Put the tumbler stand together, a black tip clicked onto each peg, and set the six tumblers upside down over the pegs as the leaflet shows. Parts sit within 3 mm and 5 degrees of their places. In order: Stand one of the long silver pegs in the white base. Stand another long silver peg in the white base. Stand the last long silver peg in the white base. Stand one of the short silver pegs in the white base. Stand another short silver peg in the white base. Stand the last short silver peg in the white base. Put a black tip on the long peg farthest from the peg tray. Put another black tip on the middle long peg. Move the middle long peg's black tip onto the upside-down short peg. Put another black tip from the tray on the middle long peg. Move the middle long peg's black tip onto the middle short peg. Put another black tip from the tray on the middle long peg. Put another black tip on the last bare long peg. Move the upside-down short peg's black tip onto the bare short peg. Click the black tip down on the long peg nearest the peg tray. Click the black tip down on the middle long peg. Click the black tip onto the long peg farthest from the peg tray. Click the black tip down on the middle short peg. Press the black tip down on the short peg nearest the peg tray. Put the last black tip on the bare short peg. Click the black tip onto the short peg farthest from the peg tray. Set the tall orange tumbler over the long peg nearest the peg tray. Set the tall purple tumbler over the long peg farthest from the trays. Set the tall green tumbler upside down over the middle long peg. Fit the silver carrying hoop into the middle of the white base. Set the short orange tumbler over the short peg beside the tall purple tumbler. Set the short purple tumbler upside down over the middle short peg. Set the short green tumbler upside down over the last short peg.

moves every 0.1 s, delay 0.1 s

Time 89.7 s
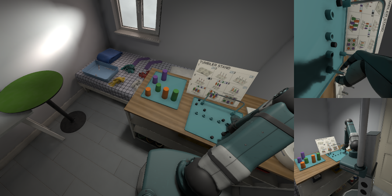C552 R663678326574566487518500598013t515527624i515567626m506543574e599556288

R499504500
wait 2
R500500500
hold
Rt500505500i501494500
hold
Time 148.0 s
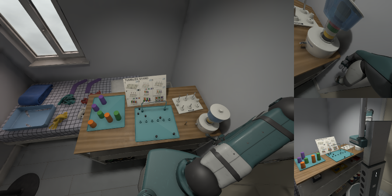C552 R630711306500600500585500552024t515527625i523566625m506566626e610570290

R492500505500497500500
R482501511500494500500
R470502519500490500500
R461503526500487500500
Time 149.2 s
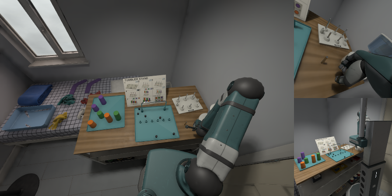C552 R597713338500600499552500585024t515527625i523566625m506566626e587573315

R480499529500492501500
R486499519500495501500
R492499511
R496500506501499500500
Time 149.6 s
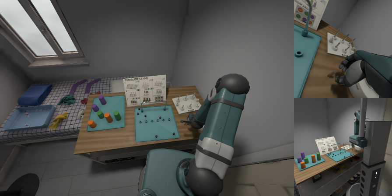C552 R588713351500600499541501591024t515527625i523566625m506566626e579572320

R498500503
hold
hold
hold
R501508500
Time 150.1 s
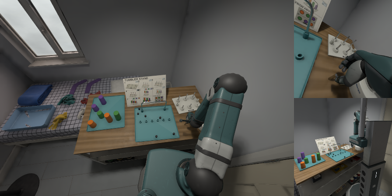C552 R588713352500600500540500592024t515527625i523566625m506566626e578573320

R503517501
R504523501500501500500
R503525500
R501523499
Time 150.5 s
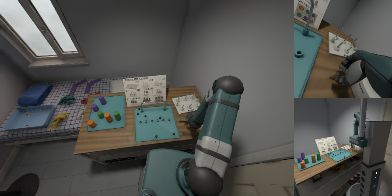C552 R589719352500600500541500591024t515527625i523566625m506566626e580579323

R500517500
R500510500
R500506499
hold
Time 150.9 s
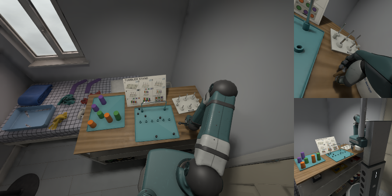C552 R589727352500600500541500591024t515527625i523566625m506566626e581586326

hold
hold
Rt500507500i500496501m500494500
hold
Ri500495500m500494499
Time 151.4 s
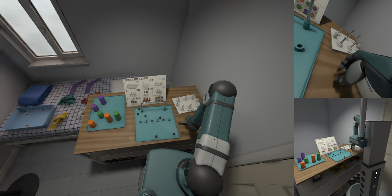C552 R589728352500600500541500591022t515528625i523566625m506565626e581587326

Rt500506499i500493499m500494499
Rt500506500i500493500m500494500
hold
Rt500504500i500495500m500495500
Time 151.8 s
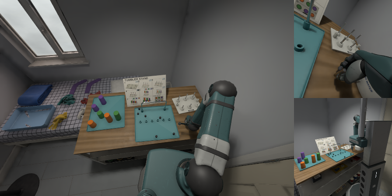C552 R589728352500600500541500591006t515536624i523558625m506557625e581587326

Rt500502499i500498499m500499499
Rt500506497i500497498m500498498
Rt501510496i499496498m500497498
R500496500t501511496i499495498m500496498
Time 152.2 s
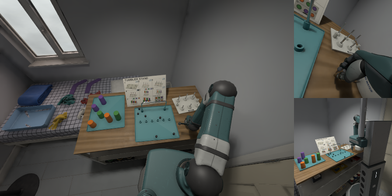C552 R589728352500600500541500591003t515538625i524556626m506555625e581587326

R500489500i499494498
R502483503
R505480508i498494498
R512477518500501500500t501508498
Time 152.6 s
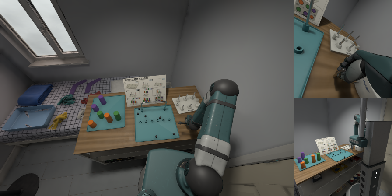C552 R589724352500600500541500591000t515540623i525556625m507554625e581583324

R520474529
R526475537500502500500
R528478540500502500500
R529483541500502500500
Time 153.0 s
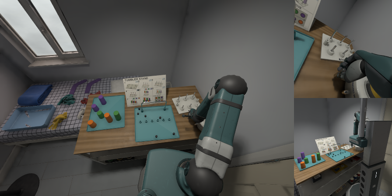C552 R598712366500600500543500590000t515540624i524557626m507553624e581574320

R531487542500502500500
R532489542500502500500
R533489541500502500500
R534492540500502500500
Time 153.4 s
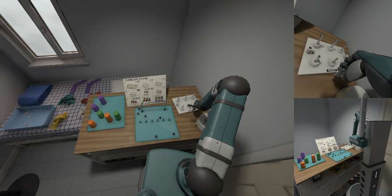C552 R610708382500600499545501589000t515540624i524557626m507553624e583576320

R535500539501502499500
R534510535501502499500
R531518530501502500500
R523521521501502500500
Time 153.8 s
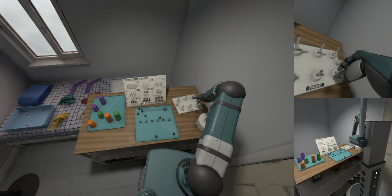C552 R624707398500600499548501588000t515540624i524557626m507553624e587586323

R512520510
R503515502
R500509500
R500505500
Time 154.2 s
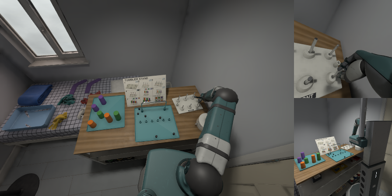C552 R630716404500600500550500587000t515540624i524557626m507553624e590599325

hold
hold
hold
hold
hold
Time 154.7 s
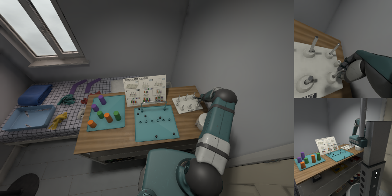C552 R630717404500600500550500587000t515540624i524557626m507553624e590599325

R500500499
hold
Rt502508497i499492497
hold
hold
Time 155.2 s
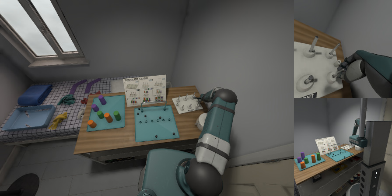C552 R630717404500600500550500587000t515540624i524556625m507553624e590599325

R501504500
R502509500500500500500
R502510500
R501508499
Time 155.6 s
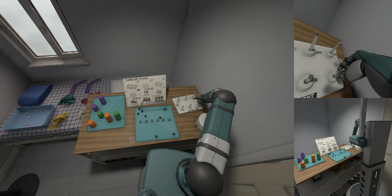C552 R631719404500600500550500587000t516540624i525556625m507553624e590601325

R500508498
R500509498
R500508499
R500505500
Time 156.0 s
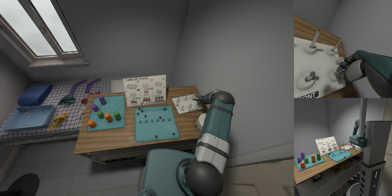C552 R631723403500600500550500587000t516540624i525556625m507553624e590604326

R500502500t502505498i498495498m500499500
hold
hold
Rt501503499i499497499m499500500
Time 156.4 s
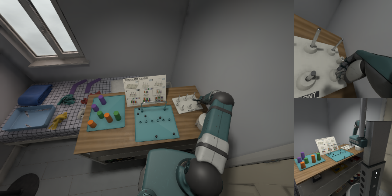C552 R631724403500600500550500587000t516539624i524556625m507553625e590605326

Rt500501500i501500500m500500499
Rt500498500i500502500m500502500
Rt500496500i500504500m501505500
R500500500t500489500i501510500m500512501
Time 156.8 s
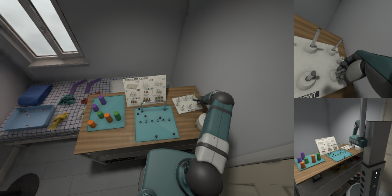C552 R631724403500600500550500587005t516537624i525559625m507555624e591605326

Ri500511499m500514500
Ri499506500m500508500
hold
R500495500i499499501m500499501
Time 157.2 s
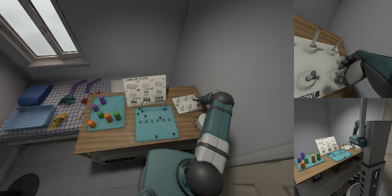C552 R631724403500600500550500587024t516528624i524568625m507567625e591605326

R500487500
R500483500i500499500
R500484500
R500488500
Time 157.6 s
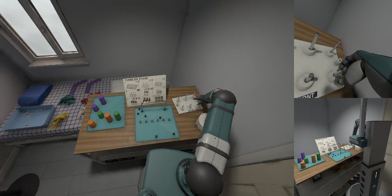C552 R631719403500600500550500587024t516527624i524566626m507566626e590601325

R500492500
R500496500
hold
hold
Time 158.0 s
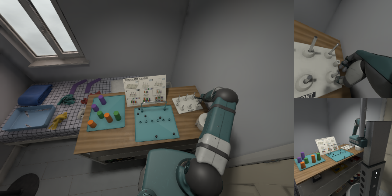C552 R631716403500600500550500587024t516527624i524566625m507566626e590598325

Rt500499501i500502501m500500499
Rt499491502i499512502m499492494
Rt499477502i497525502m498479476
Rt500467500i495532499m499478459
Rt501471498i495526497m500488459
Rt500480497i495516496m501497476
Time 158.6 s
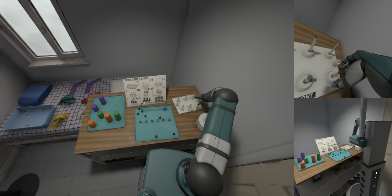C552 R631716403500600500550500587046t515507626i521590628m505546602e590598325

Ri496507498m501499491
Rm501500496
hold
Rm500501498
